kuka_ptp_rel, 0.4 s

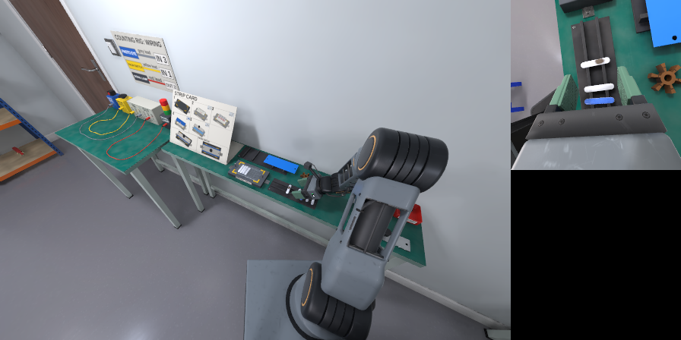R joints 23 30 123 72 50 35, 467 -23 47, 35 65 -68, 88 -48 0, 64. Torso joints 441. Base. Camera 19 167 667, 67 1 -74, 1 -100 0

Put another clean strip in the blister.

PTP_REL {A1 -0.06, A2 1.08, A3 -0.30, A4 0.67, A5 -0.27, A6 -0.96}
